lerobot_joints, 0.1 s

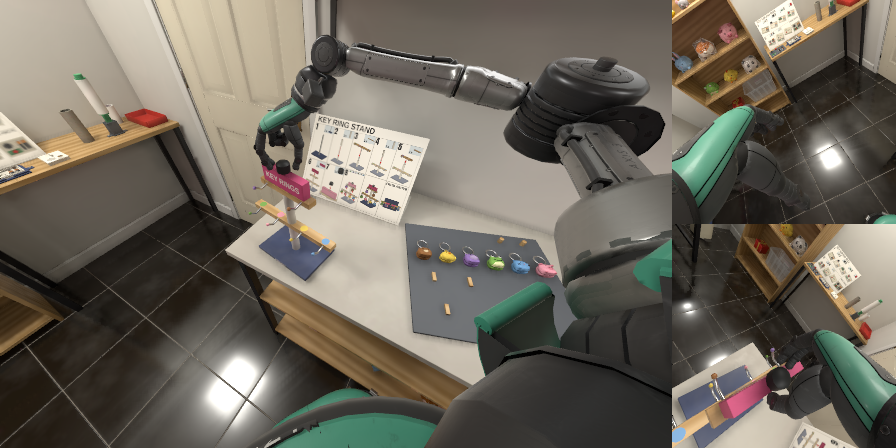R joints 105 47 -96 88 112 -58 -24, 550 -121 1113, 1 2 -100, 49 87 2, 41, tips 15 19 125, 24 74 125, 6 75 125, -10 40 66, -22 39 59. L joints 81 132 -40 126 108 -82 41, 252 462 1277, 11 -17 -98, -82 -57 1, 96, tips 15 12 123, 21 -106 124, 4 -106 125, -13 -107 122, -28 -104 102. Torso joints 320. Base. Head -25 43. Camera 98 -35 1378, 63 -31 -71, -42 -91 2
{"right_j1.pos": 104.7, "right_j2.pos": 46.9, "right_j3.pos": -95.6, "right_j4.pos": 87.8, "right_j5.pos": 112.2, "right_j6.pos": -57.5, "right_j7.pos": -23.7, "right_grip.pos": 43, "right_thumb_x.pos": 15.3, "right_thumb_y.pos": 18.7, "right_thumb_z.pos": 124.6, "right_index_x.pos": 24.1, "right_index_y.pos": 74.3, "right_index_z.pos": 125.2, "right_middle_x.pos": 6.3, "right_middle_y.pos": 75.1, "right_middle_z.pos": 125.4, "right_ring_x.pos": -9.7, "right_ring_y.pos": 40.2, "right_ring_z.pos": 65.8, "right_little_x.pos": -21.6, "right_little_y.pos": 39.5, "right_little_z.pos": 59.0, "left_j1.pos": 81.5, "left_j2.pos": 132.3, "left_j3.pos": -39.7, "left_j4.pos": 125.7, "left_j5.pos": 108.4, "left_j6.pos": -81.9, "left_j7.pos": 41.4, "left_grip.pos": 100, "left_thumb_x.pos": 15.0, "left_thumb_y.pos": 12.0, "left_thumb_z.pos": 123.1, "left_index_x.pos": 21.1, "left_index_y.pos": -105.7, "left_index_z.pos": 124.2, "left_middle_x.pos": 4.0, "left_middle_y.pos": -106.2, "left_middle_z.pos": 125.3, "left_ring_x.pos": -12.6, "left_ring_y.pos": -106.9, "left_ring_z.pos": 121.5, "left_little_x.pos": -28.1, "left_little_y.pos": -104.4, "left_little_z.pos": 102.2, "t1.pos": 320.0, "forward.pos": 0.0, "left.pos": 0.0, "turn_left.pos": 0.0, "pan.pos": -24.9, "tilt.pos": 42.8}

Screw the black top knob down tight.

{"right_j1.pos": 98.5, "right_j2.pos": 39.2, "right_j3.pos": -88.0, "right_j4.pos": 72.1, "right_j5.pos": 123.4, "right_j6.pos": -73.9, "right_j7.pos": -55.8, "right_grip.pos": 42, "right_thumb_x.pos": 15.3, "right_thumb_y.pos": 18.5, "right_thumb_z.pos": 124.7, "right_index_x.pos": 24.1, "right_index_y.pos": 74.4, "right_index_z.pos": 125.2, "right_middle_x.pos": 6.3, "right_middle_y.pos": 75.1, "right_middle_z.pos": 125.3, "right_ring_x.pos": -9.8, "right_ring_y.pos": 40.3, "right_ring_z.pos": 65.6, "right_little_x.pos": -21.1, "right_little_y.pos": 39.5, "right_little_z.pos": 59.2, "left_j1.pos": 81.5, "left_j2.pos": 132.3, "left_j3.pos": -39.9, "left_j4.pos": 125.7, "left_j5.pos": 108.4, "left_j6.pos": -81.9, "left_j7.pos": 41.2, "left_grip.pos": 100, "left_thumb_x.pos": 15.0, "left_thumb_y.pos": 12.0, "left_thumb_z.pos": 123.1, "left_index_x.pos": 21.1, "left_index_y.pos": -105.7, "left_index_z.pos": 124.2, "left_middle_x.pos": 4.0, "left_middle_y.pos": -106.2, "left_middle_z.pos": 125.3, "left_ring_x.pos": -12.6, "left_ring_y.pos": -106.9, "left_ring_z.pos": 121.5, "left_little_x.pos": -28.1, "left_little_y.pos": -104.4, "left_little_z.pos": 102.2, "t1.pos": 320.3, "forward.pos": 0.0, "left.pos": 0.0, "turn_left.pos": 0.0, "pan.pos": -25.0, "tilt.pos": 42.7}
